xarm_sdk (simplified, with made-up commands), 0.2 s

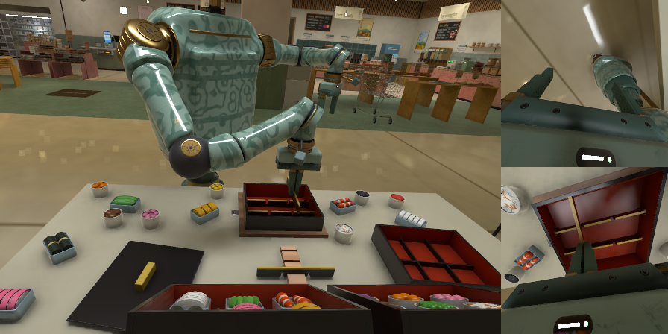R 416 -44 84, 0 1 -100, -75 -66 0, 3. L 291 399 209, -1 0 -100, 0 -100 0, 110. Base. Camera 707 -640 447, -54 73 -42, 78 62 7
right.set_servo_cartesian([416.1, -43.8, 83.5, -179.8, 0.2, -48.4])
right.set_gripper_position(20)
left.set_servo_cartesian([290.9, 398.7, 208.9, 179.9, 0.4, 0.0])
left.set_gripper_position(850)
base.move(0.0, 0.0, 0.0)

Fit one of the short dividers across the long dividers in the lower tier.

right.set_servo_cartesian([415.4, -44.2, 71.6, -179.8, 0.2, -48.4])
right.set_gripper_position(0)
left.set_servo_cartesian([290.9, 398.8, 208.9, 179.9, 0.4, 0.0])
base.move(0.0, 0.2, 0.0)
